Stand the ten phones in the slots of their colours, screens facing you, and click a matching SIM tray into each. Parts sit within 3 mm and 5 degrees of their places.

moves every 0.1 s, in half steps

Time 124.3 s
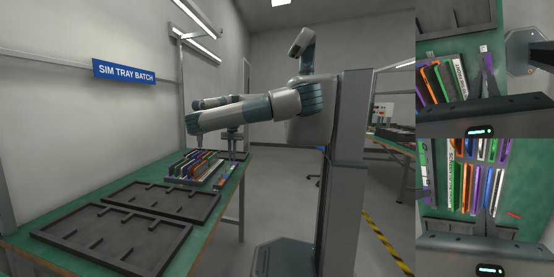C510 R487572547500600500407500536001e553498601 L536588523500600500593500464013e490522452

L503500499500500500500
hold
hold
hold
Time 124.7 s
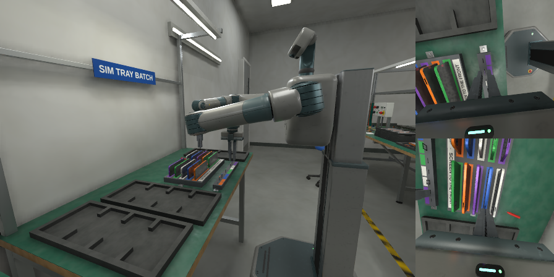C510 R487572547500600500407500536001e553498601 L536588523500600500593500464013e490522452

hold
R502498496
R501498494 L502498496
hold
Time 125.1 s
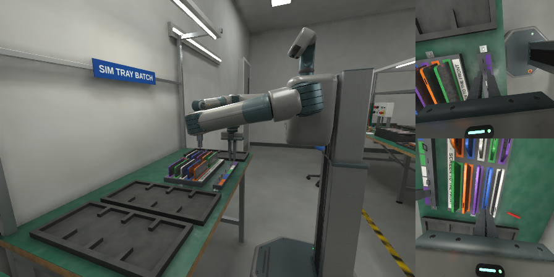C510 R487572547500600500407500536001e552498601 L536588523500600500593500464013e490522452

hold
hold
L501498498
hold
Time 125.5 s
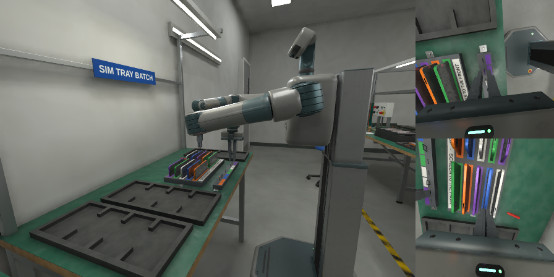C510 R487572547500600500407500536001e552498600 L536588523500600500593500464013e490522452

hold
R502502496 L501502498
R500506496 L501506498
R501508494 L501510498
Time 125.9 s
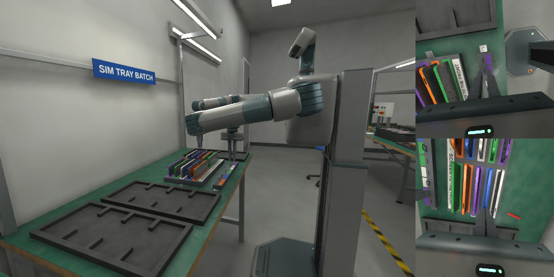C510 R486573547500600500407500536001e552498600 L536589523500600500593500464013e490522452

R499508493 L501512498
R501510494 L501512498
R502512496 L501512498
R503512499 L501510498
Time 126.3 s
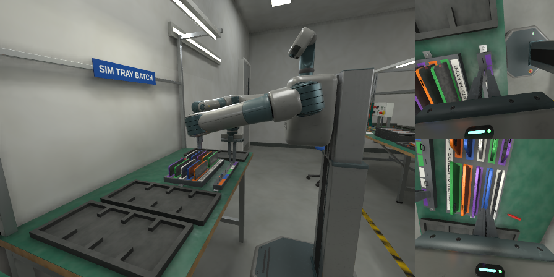C510 R486575546500600500407500536001e552499600 L536591522500600500593500464013e490523452

R503514499 L503508499
R503514499
R503514499
hold
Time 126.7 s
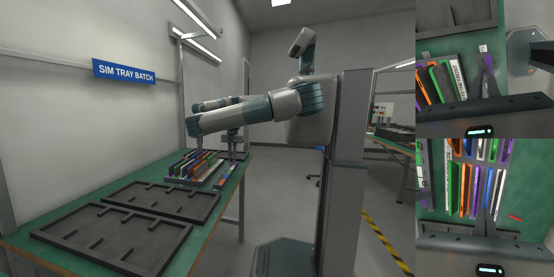C510 R486577546500600500407500536001e552500600 L536592523500600500593500464013e491524452

hold
hold
hold
R501498498500500500512 L501498498500500500486
hold
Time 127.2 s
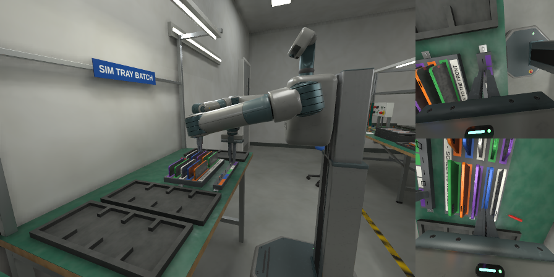C510 R486577546500600500407500536001e552501600 L536592523500600500593500464011e491524452

hold
hold
R493498501 L501486498
R480500506 L501462498
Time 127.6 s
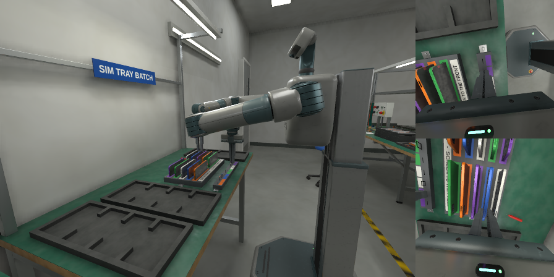C510 R486577546500600500407500536013e552501600 L536592523500600500593500464001e490524452

R476508509 L497432488
R487518505 L489408465
R498522499 L477410429
L463436392
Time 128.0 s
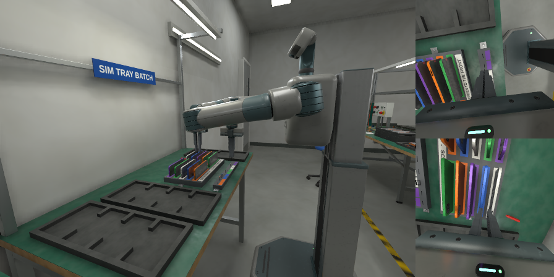C510 R483579547500600500407500536013e551502599 L535580519500600500593500464001e488517448

R505500498 L451466364
R503478497 L440484349
R527462488 L427486354
R567458473 L411480369
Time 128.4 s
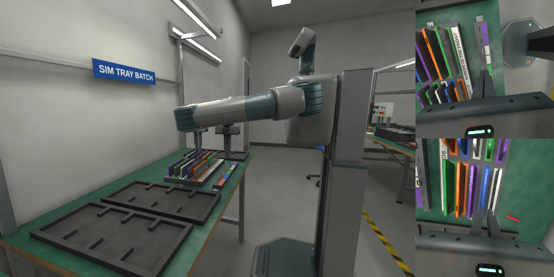C510 R483578547500600500407500536013e551501599 L527575500500600501593500464001e483514424

R613468458e532474536 L391474410
R641488448 L373468466e502464416
R651500444 L357470516
R656506444 L348478547
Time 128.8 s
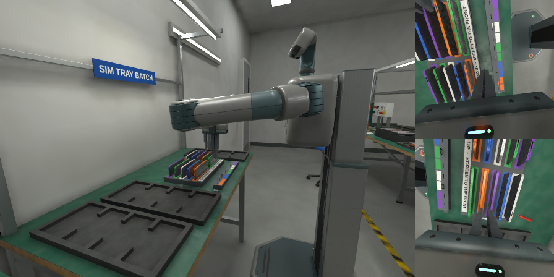C510 R500573540499600500407499536013e556497605 L510572487501600500593500464001e483509406

R655510435 L345488558
R648510421 L344496560
R626512398 L345500558
R591512374 L347502559
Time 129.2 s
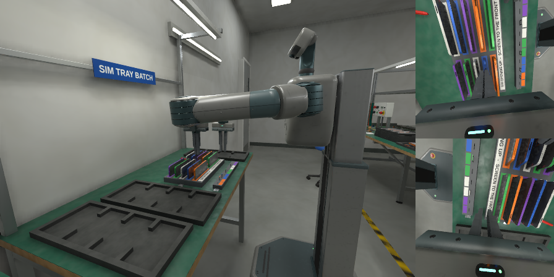C510 R525575528499600500407499536013e557499606 L482570497501600499593498464001e483507412

R549512355e413516396 L365506554e498492569
R505512345e404514370 L394512543e499498561
R475512343 L431512528
R456510343 L462508516
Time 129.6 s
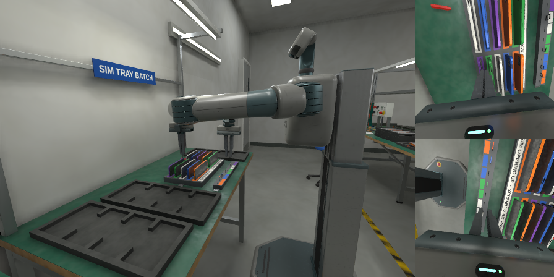C510 R529578505500600501407500536013e542501587 L463571504501600500593499464001e483506421

R448508341
R444508344
R443512346
R445520351
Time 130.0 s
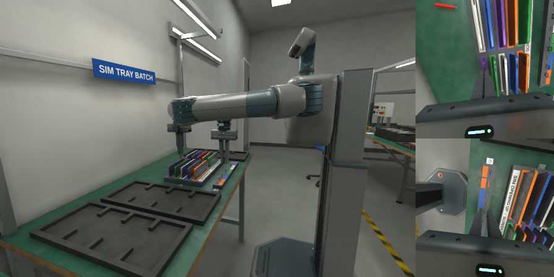C510 R520579480501600501407500536013e531503563 L461572505500600500593500464001e483506423

R454534377
R470550419
R485548460 L504498502
R495534487
